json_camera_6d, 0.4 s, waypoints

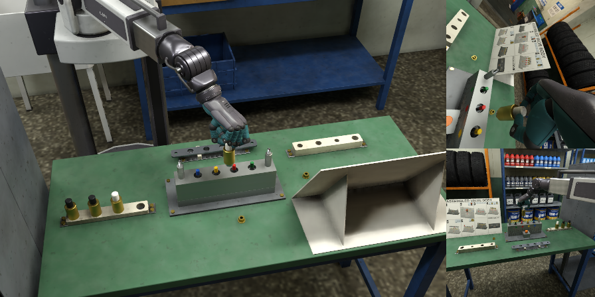R 12 1 1193, -12 89 43, 91 27 -32, 0, tips 18 33 104, 18 61 105, 7 32 71, -8 28 65, -17 31 56. Base. Camera 1014, -1 -74 -68
{"arm": {"position": [0.012, 0.001, 1.193], "rotation": [0.406, -0.354, 0.842, 0.906, 0.274, -0.322], "gripper": 0.000, "thumb": [0.018, 0.033, 0.104], "index": [0.018, 0.061, 0.105], "middle": [0.007, 0.032, 0.071], "ring": [-0.008, 0.028, 0.065], "little": [-0.017, 0.031, 0.056]}, "base": [0.000, 0.000, 0.000]}

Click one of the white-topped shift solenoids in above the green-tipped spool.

{"arm": {"position": [0.074, -0.010, 1.233], "rotation": [0.343, -0.377, 0.860, 0.935, 0.226, -0.274], "gripper": 0.000, "thumb": [0.018, 0.036, 0.102], "index": [0.020, 0.056, 0.102], "middle": [0.007, 0.032, 0.071], "ring": [-0.008, 0.028, 0.063], "little": [-0.017, 0.031, 0.057]}, "base": [0.000, 0.000, 0.000]}
